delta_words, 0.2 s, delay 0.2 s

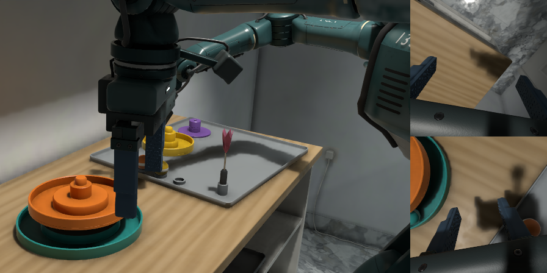R -142 405 1085, -48 86 -13, -26 0 97, 52. L -53 236 515, 0 100 0, -13 0 -99, 110. Base. Camera 511, 2 33 94, 100 -7 0

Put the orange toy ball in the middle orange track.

R right 24 down 16 away 76 cw 5 B500500500
